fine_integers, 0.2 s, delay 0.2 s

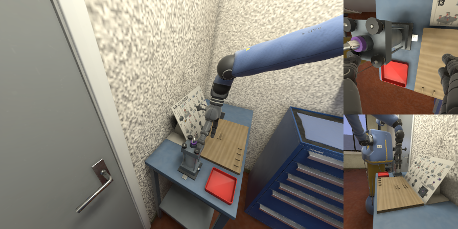R 616 -62 173, -33 13 -94, 87 -34 -35, 152, tips 0 -91 177, 15 91 178, -15 91 178. Base. Camera 144 14 619, 81 17 -56, 20 -98 0
61614,-6235,17342,-23400,-15946,2887,15230,0,-9077,17704,1517,9092,17790,-1517,9061,17798,0,0,0

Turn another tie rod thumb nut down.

59141,-6269,17035,-23477,-16161,2780,15230,0,-8660,17890,1517,9097,17757,-1517,9077,17761,-13,2,0
